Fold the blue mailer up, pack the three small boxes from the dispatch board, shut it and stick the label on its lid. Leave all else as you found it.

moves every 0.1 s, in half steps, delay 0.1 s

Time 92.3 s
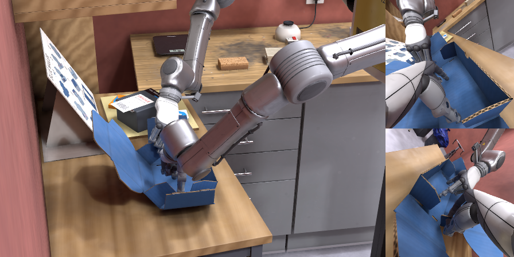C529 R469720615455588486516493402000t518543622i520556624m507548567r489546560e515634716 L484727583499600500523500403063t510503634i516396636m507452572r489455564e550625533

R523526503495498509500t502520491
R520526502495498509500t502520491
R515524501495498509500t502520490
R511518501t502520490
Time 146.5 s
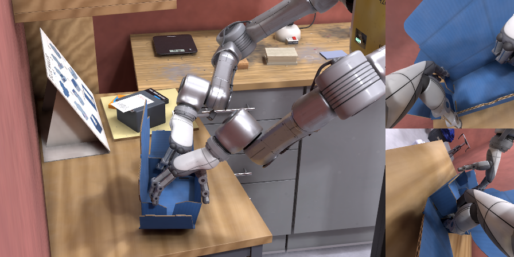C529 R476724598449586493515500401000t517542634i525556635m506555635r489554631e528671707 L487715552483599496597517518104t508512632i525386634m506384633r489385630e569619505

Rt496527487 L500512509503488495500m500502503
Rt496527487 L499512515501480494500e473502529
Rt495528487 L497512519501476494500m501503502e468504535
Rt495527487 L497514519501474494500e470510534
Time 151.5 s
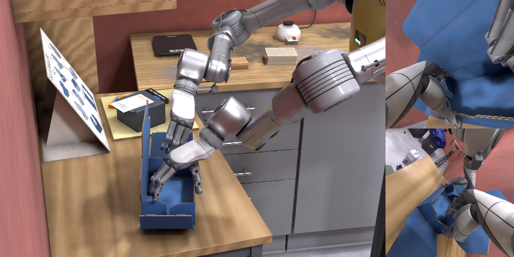C529 R480705602463592486513490401033t515526634i525576635m506575635r489576631e524661715 L483714559483598490587520545104t509512632i525386634m506392636r489385630e560622516

R497468526484504466500t500498500i500501500m500502500r500502500 Lm501502501
R497470526484504466500t499495500i500504500m500505500r500505500 Lm501501501
R498470524484504466500t500498500i500502500m500502500r500501500 Lm501499500
R498470524484504466500t499496500i500504500m500504500r500504500 Lm501498500
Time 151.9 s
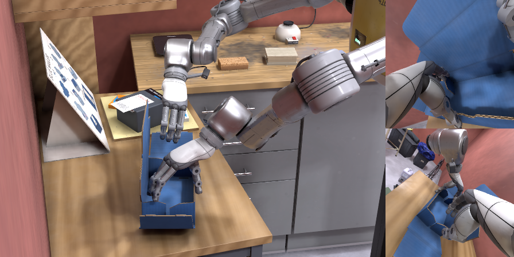C529 R480698608489596475504475403041t514522634i525579636m506580635r489580631e523654722 L483714559483598490587520546104t509512632i525386634m506390635r489385630e560622516

R499472527485502469500t500499500i500502500m500501500r500501500 Lm501497500
R499486536488502480500t499496500i500504500m500504500r500504500e509488525 Lt500499500m500498500
R499502547490500493500t500498500i500501500m500501500r500501500 Lm500498501
R499512565489500499500t499496500i500504500m500504500r500504500 Lm500499501
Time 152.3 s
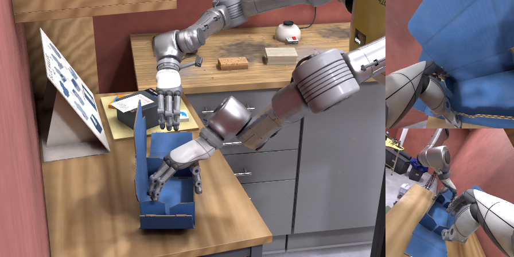C529 R480696615500594467500467406048t513519634i525583636m506583635r489583631e526652728 L483714559483598490587520545104t509511632i525386634m506386634r489385630e560622516

R499516581489500499500t500499500i500501500m500501500r500502500
R500518593487500500500t499496500i500504500m500504500r500505500
R499524598487500500500t500499500i500501500m500501500r500501500
R499534590487500500500t499496500i500504500m500504500r500504500 Lm500505501
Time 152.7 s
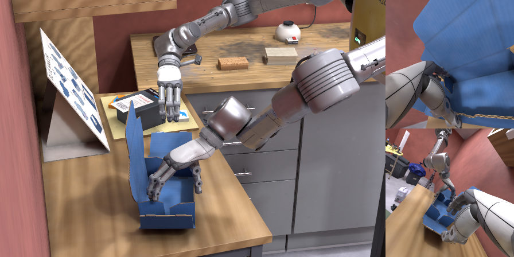C529 R480700634499591458500458409054t513516634i525586636m506586635r488587631e536655742 L483714559483598490587520545104t509511632i525386634m506382634r489385630e560622516

R499542572489498499500t500499500i500501500m500501500r500501500 Lt500500499
R501554539t499496500i500504500m500504500r500504500e521530502 Lt500500499m500506502
R501562510t500499500i500501500m500501500r500501500e506530485 Lt500501500m501507502
R500558496t499496500i500504500m500503500r500503500e503530479 Lt500501500i500501500m500505501r500501500
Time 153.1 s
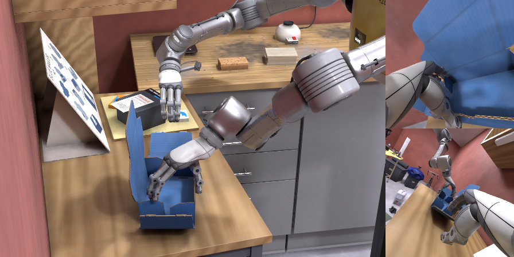C529 R480711644500588453501453412060t512513634i525589636m506589635r488590631e542662744 L483714559483598490587520545104t509512631i525386634m506382634r489385630e560622516

R501544494e502526480 Lt500495501i500504501r500505501
R502522496i500502500m500502500e499512488 Lt500489502i500506502m500505501r500505501
R503506499 Lt500489502i500505502
Lt500493502m500506502r500502500
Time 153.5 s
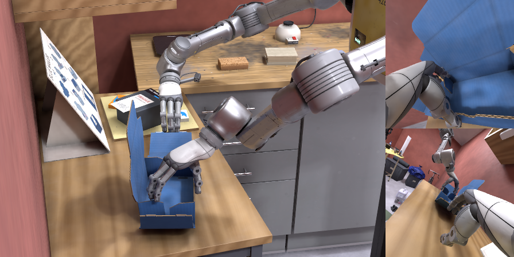C529 R480717644500588453501453412065t512510634i525591636m506591635r488592631e543665742 L483714559483598490587520545104t509507633i524392636m506383633r489390631e560622516

Lt500494502i500503500m500510502r500503500
Lt500495502i500504500r500506500
Lt500496502i500502500r500506500
R500498496 Lt500497501i500499499m500504501
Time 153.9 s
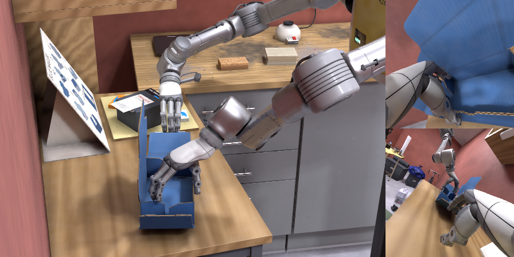C529 R480717644500588453501453412065t512510634i525591636m506591635r488592631e543665742 L483715559483598491587519546098t509507634i524396636m506389634r489396631e560622516

Lt500498500
R502498496
Lt500499500i500499500
hold
Lt500500501
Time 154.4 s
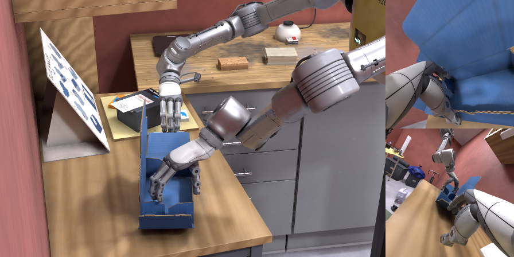C529 R480717643500588453501453412065t512510634i525591636m506591635r488592631e543665742 L483715559483598491587519546099t509507634i524394636m506389634r489397631e560622516

Li500499500m501501501r500499500
Lt500502499i500495499m501499500r500494500
Lt500504498i500492498m501496500r500489499
Li500492498m500495500r500489498
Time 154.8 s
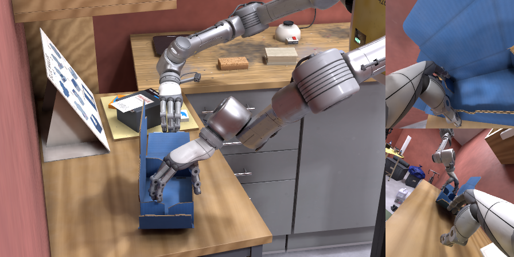C529 R480717643500588453501453412065t512510634i525591636m506591635r488592631e543665742 L483715559483598491587519546104t509510633i525389635m506387634r489391631e560622516

Lt499505498m500496500
hold
L503508499502498496500
L502506501502494496500m501504502
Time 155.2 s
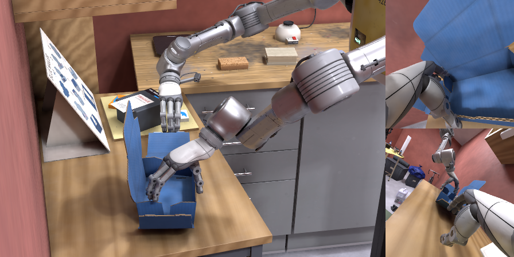C529 R480717643500588453501453412065t512510634i525591636m506591635r488592631e543665742 L483715559483598490586519546104t508515631i525384633m506379632r489384629e560622516

L500506504504492497500m501505502
L498506504503490499500t500499500m501507502
L499506502501492498500
L502506501502496496500t500498501m500508502
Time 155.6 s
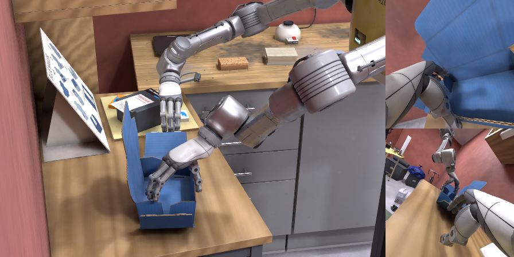C529 R480717643500588453501453412065t512510634i525591636m506591635r488592631e543665742 L482715560483598489583520551104t508515630i525384633m507380633r489384629e559623518

Lm499508502
Lt500498501m499508503
Lm500508502
Lt500498501
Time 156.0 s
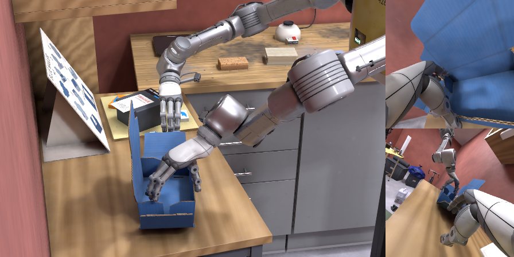C529 R480717643500588453501453412065t512510634i525591636m506591635r488592631e543665742 L482715560483598489583520552104t508514631i525384633m506385634r489384629e559623518

L503506499t500498500
hold
Lt500498500
Rt500501500m500499500r500499500 Lm500503501
R493500496500498500500t500502500r500498500
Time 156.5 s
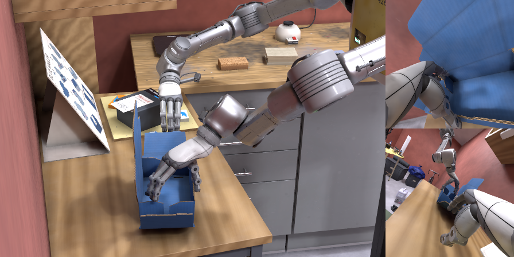C529 R480717643500588453501453412065t512510634i525591636m506591635r488592631e543665742 L482715560483598489583520552104t508513631i525384633m506386634r489384629e559623518

R481504492500496500500t500509500i500496500m500498500r500495500
R474506488500494500500t500502500i500498500m500498500r500498500 Lm501502501
R476506485500494500500t500502500i500496500m500496500r500497500
R485502478500494500500t500507500i500495500
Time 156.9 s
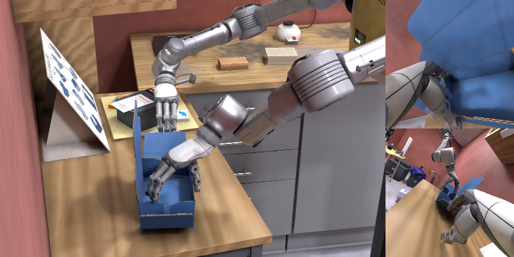C529 R475718642502588453504453412058t513515634i525589636m506589635r488588631e539667736 L482715560483598489583520552104t509512631i525384633m506386634r489384629e559623518

R495500468t501518498i499490499m500496499r500499500 Lm500502501
R501492460502500501500t500499500i500499500m500501500 Lt500501500
R505482457i500503500
R507472458m500503501 Lm500499500
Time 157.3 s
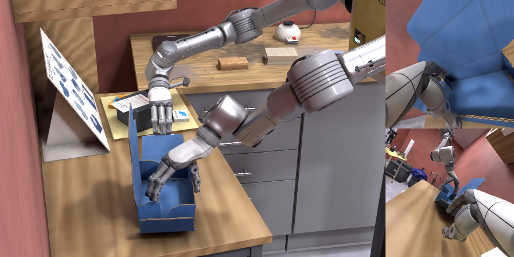C529 R474718635503588453505453412046t514522634i524583635m506585635r488587631e536667731 L482716560484598490584519552104t508513631i525384633m507386635r489384629e559623518

R507466458e480486482 Lm500498499
R506468455e479486480 Lm500498499
R504470454e479490475
R506474451t500499500i500501500e481494472
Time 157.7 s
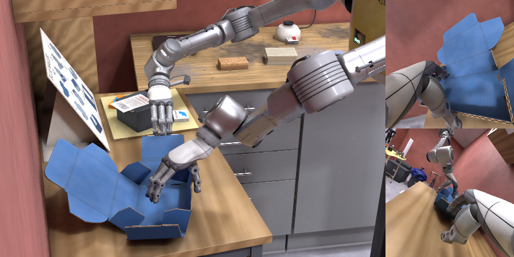C529 R474711626503588453505453412054t513516634i525586635m506586635r488587631e532664728 L483715560485598490584518552104t508513631i525384633m507385634r489384629e559623518

R507480449i501500500e480496469
R507486449t500499500i500501500m500501500r500501500
R507488454t500499500i500501500
R506492469m500501500
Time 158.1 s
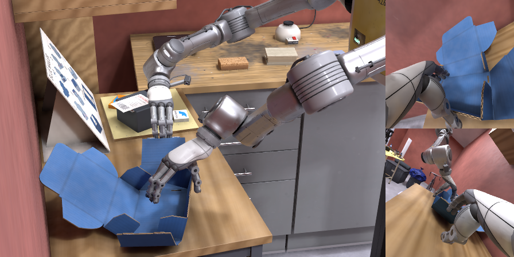C529 R475708615503588453505453412056t513515634i525587635m506587635r488587631e529664723 L483715560485598490584518552104t508514631i525384633m507384634r489384629e559623518

Rr500501500
R503498499
hold
hold
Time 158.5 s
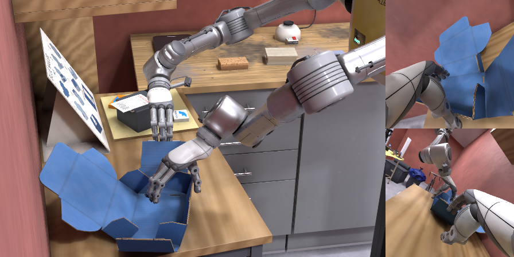C529 R475707612503588453505453412057t513514634i525587635m506587635r488588631e529664722 L483715560485598490584518552104t508513631i525384633m507384634r489384629e559623518

hold
hold
R504498502
hold
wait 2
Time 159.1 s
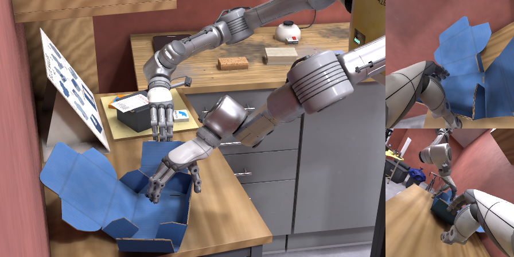C529 R475707613503588453505453412057t513514634i525587635m506588635r488588631e529664722 L483715560485598490584518552104t508513631i525384633m507384634r489384629e559623518

R506490510 L504476497e497482501
R510482524 L505450496e501464494
R513472526502506501500 L506426497e507448488
R515464519504514500500t500501500r500499500 L509412496e511440483
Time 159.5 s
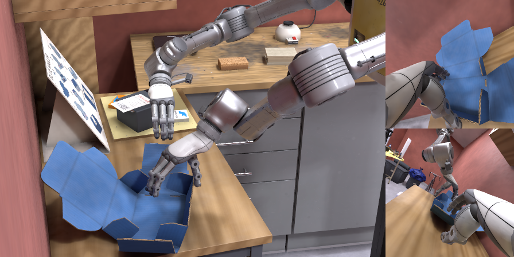C529 R477703617501589454502454411057t513514634i525587635m506588635r488588631e530661727 L483704559484598490584518552104t508513631i525384633m507384634r489384629e560616516

R518454505507524499500i500499500m500499500e499486518 L517414486500506500500e521438475
R521444495510532499500t500502500i500498500m500498500r500498500e494450536 L524428477499516497500
R526440487510536499500t500504500e493452530 L531450469499526497500
R527442480507536499500t500501500 L535470464499534497500
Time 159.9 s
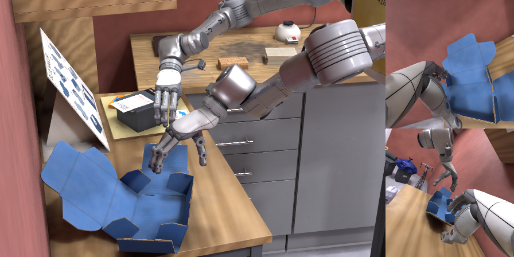C529 R480692616492592462480461410052t513517634i525586635m506586635r488586631e530653735 L488690554484598492590518539104t508513631i525384633m507384634r489384629e567603508

R525456470505536498500t500503500i500498500m500499500r500499500 L537484461500538496500
R521468466505536498500t500501500m500498500r500499500 L539488462502538496500
R520480459505538498500t500504500i500498500r500499500 L539488462502538496500
R521488452505538498500t500500499i500499500r500499500 L542488461500540496500e567478457
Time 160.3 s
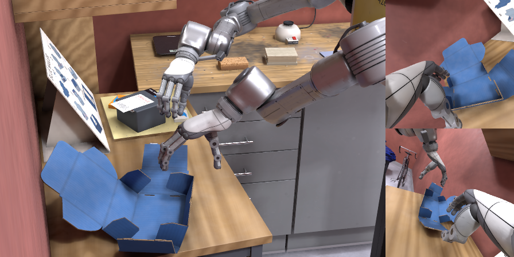C529 R484686610485594468459465416049t513519634i525584635m506584635r488585631e532664728 L495688548485599496598516515104t508513631i524384633m507384634r489384629e582599496

R521494448505538496500t500499500r500499500 L542486461500540496500e566476463
R521496445505538496500t500499500r500498500 L541486463502540496500e563478468
R521498445506538497500i500499500m500499500 L541488463502538496500
R521496445505538498500t500501500m500498500 L539486462502538496500
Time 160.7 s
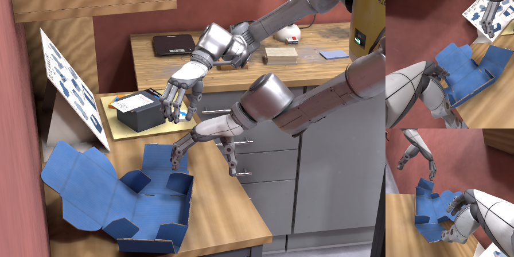C529 R488685599481595476436469430049t513518634i525583635m506584635r489584631e533676710 L504685540486599500598513486104t508513631i524384633m507384634r489384629e596594489

R521496445505538498500t500504500i500498500r500499500 L539486462500538496500
R521498445506538497500t500501500r500499500 L539486462500538496500
R520500447507536495500t500503500i500498500m500499500r500499500 L538486464500540496500
R517502448506536497500t500501500m500499500r500498500 L539488466500540496500
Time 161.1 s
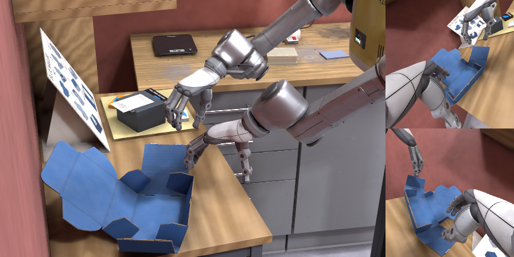C529 R492684586478596486416473452044t514521634i525581635m506581635r489582631e534681687 L513682530489599503588511454104t508513631i524384633m507384634r489384629e606587487

R512504448506538497500t500504500i500498500m500499500 L537488465500536496500
R509510446506538494500t500501500m500498500e500484400 L532488470500532496500
R504514443503538495500t500503500i500498500r500499500e500476404 L521492482500520496500
R499518443503536495500t500500501r500498500e511480404 L507496495
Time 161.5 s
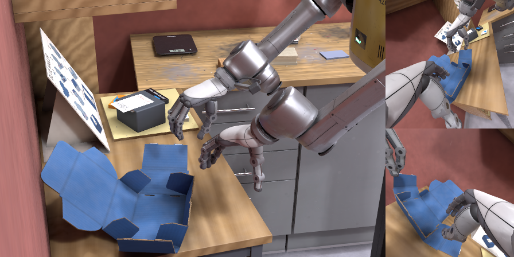C529 R493687574479597494405478478039t514524634i525579635m506580635r489581631e535679666 L519680525492600506578510438104t508513631i524384633m507384634r489384629e608580488

R495522443503536495500t500502500i500498500e519480401
R494524444503536495500t500500499i500499500m500498500e522476405
R495520450501532494500t500500499r500499500e514466419
R497516460500526496500t500499500m500499500e504462438
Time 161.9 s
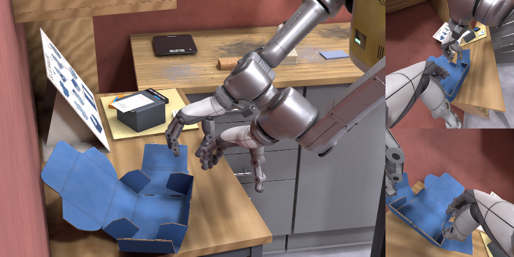C529 R491692562483598500402482502037t514524634i525577635m506578635r489579631e538674647 L519680525493600505578509439104t508513631i524384633m507384634r489384629e608579489

R500508479501514498500e500474466
R501500498500504500500
R503498504
hold
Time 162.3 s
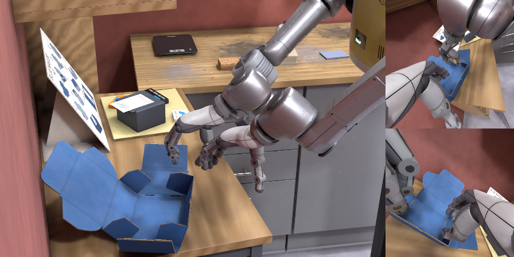C529 R491693560483599501402483506038t514524634i525577635m506578635r489578631e538671643 L519680525493600505578509439104t508513631i524384633m507384634r489384629e607579489

hold
hold
R501498503
R500498504
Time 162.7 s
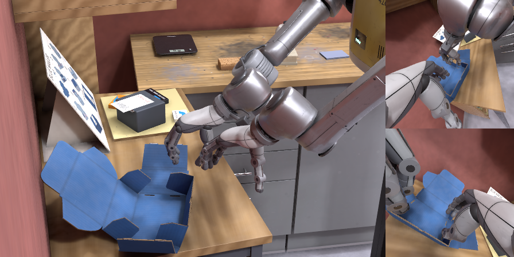C529 R491693560483599501402483506038t514524634i525577635m506578635r489578631e538671643 L519680525493600505578509439104t508513631i524384633m507384634r489384629e607579489

hold
R502498505
hold
hold
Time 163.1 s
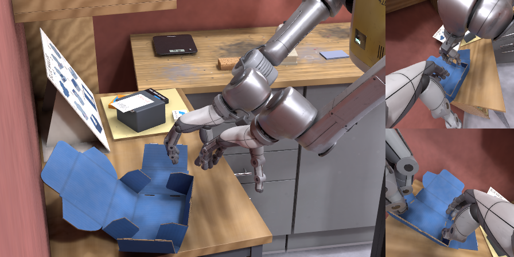C529 R491693561483599501402483506038t514524634i525577635m506578635r489578631e538671643 L519680525493600505578509439104t508513631i524384633m507384634r489384629e607579489

Li500501500
hold
Lt500498501i500502501m500501501r500501501
Lt500497501i500502501m500502501r500502501
Lt500497501i500503501m500503501r500503502
Lt500498501
hold
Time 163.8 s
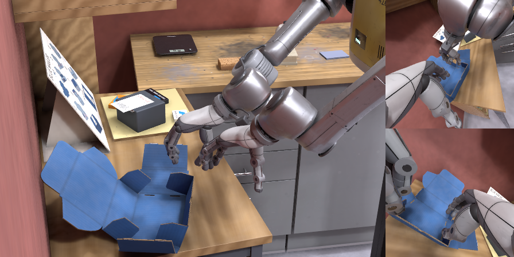C529 R491693561483599501402483506038t514524634i525577635m506578635r489578631e538671643 L519680525493600505578509439104t509511632i524388635m507387635r489387631e607579489

hold
hold
R510518503500500504500t500501500m500499500r500499500e497500505
R516540504500500509500i500498500m500498500r500498500e495504513
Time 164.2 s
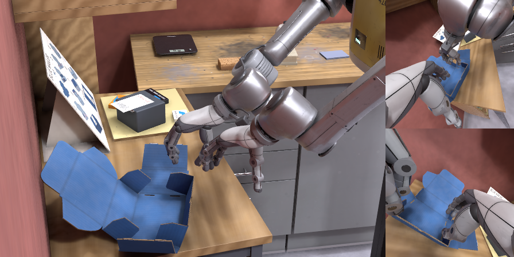C529 R491694560482598501402482506037t514524634i525577635m506578635r489578631e538671644 L519680525493600505578509439104t509510633i524388635m507387635r489387632e607579489

R519556506501500512500t500503500m500499500e504516514
R521564507501500512500t501510498i500494499m500497499r500497500e517526511
R515560506500500509500t500502500i500498500m500497500e518524505
R505548503499500506500t500503500i500498500m500499500r500496500
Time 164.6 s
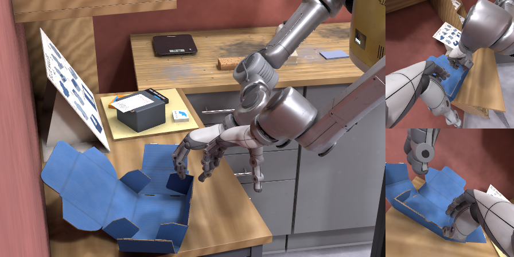C529 R495707561474596502404474506027t515530633i525573635m506574635r489575631e540676647 L519680525493600505578509439104t509510633i524388635m507387635r489387632e607579489

R496538503t500511497i499493498m500496499
R493536505t500500501i500498500m500498500
R493532505t500500501i500498501m500496501r500497500
R494526503t499500500i500501500m500500501
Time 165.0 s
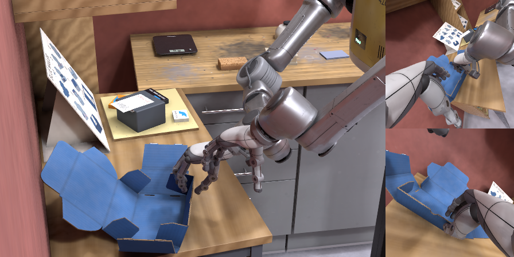C529 R493716561472596502404472506023t516532634i525570635m506571635r489572631e542678647 L518680525493600505578509439104t509510633i524388635m507387635r489387632e607579489

R496514503t501515496i499492498m500496499
R501502503t499500500i500499500m500499499
Rt500505499i500497500m500497499
Rt499493503i501504502m500500501r500499500
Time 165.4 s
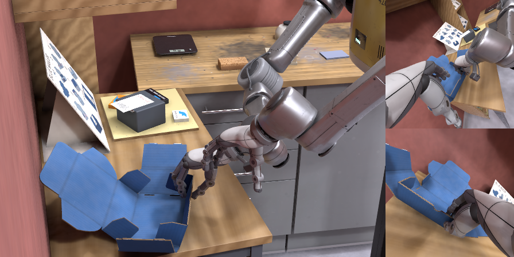C529 R493718561472596502404472506014t517537633i524567635m506569634r489570631e543679648 L519680525493600505578509439104t509510633i524388635m507387635r489387632e607579489

Rt500499502i501499501m500497501r500495500
Rt500500502i500497501m500496501
Rt501505500i500494500m500495500r500495500
Rt501506500i500494500m500494500r500495500
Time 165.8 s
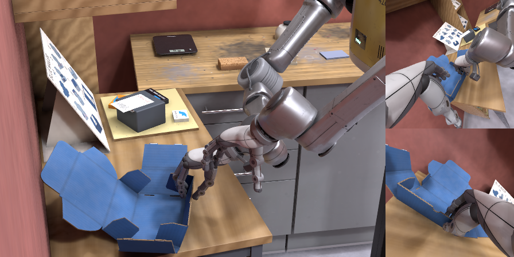C529 R493718561472596502404472506008t517539635i525563636m506564636r489564631e543679648 L519680525493600505578509439104t509510633i524388635m507387635r489387632e607579489

Rt501506500i500494500m500494500r500495500
Rt501505500i500494500m500494500r500495500
Rt501505500i500494500m500494500r500495500
Rt501509497i499494498m500498499r500493500
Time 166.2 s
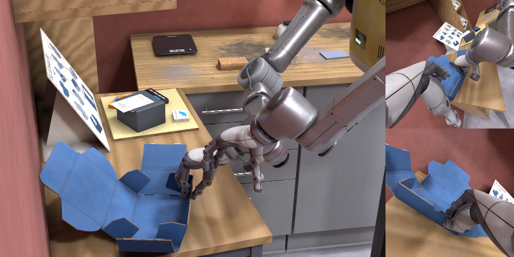C529 R493718561472596502404472506000t517542635i525558637m506558636r489559632e543679648 L519680525493600505578509439104t509510633i524388635m507387635r489387632e607579489

Rt503523490i497488494m500495496r500495500
Rt504535482i496483491m499492494r500494497
Rt504535481i496482491r500492496
R501498503501500498500t504534482i496480490m499491495r500493497
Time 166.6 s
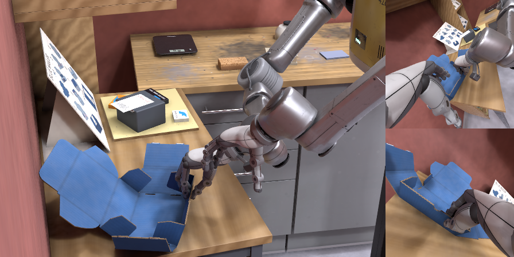C529 R492718561473596502404473506000t517544634i527557636m506557634r488556632e543679648 L519680525493600505578509439104t509510633i524388635m507387635r489387632e607579489

R491498504500500484500t504534482m500491496r500495498
R485496506499500472500t504534483m500492497
R496496520498496478500t504534483r501495498e483494518
R511496538498490492500t504534482
